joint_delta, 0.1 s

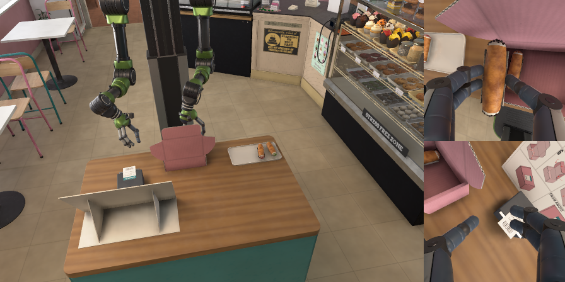R joints 15 7 95 37 -114 10, 556 -212 193, 53 37 -76, 81 -49 33, 45, tips 0 -31 145, 12 31 147, -12 30 146. L joints -19 -1 102 16 -77 101, 514 102 152, 33 31 -89, 4 -95 -31, 29, tips 0 23 145, 12 -23 147, -12 -23 147. Torso joints 781. Base. Camera 1808 10 1123, -78 10 -62, 16 99 -4

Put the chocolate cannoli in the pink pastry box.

R500500500500500499499t500500500i500500500m500501500 L407553414446530565485t500495498i500506499m500505499 B500500500
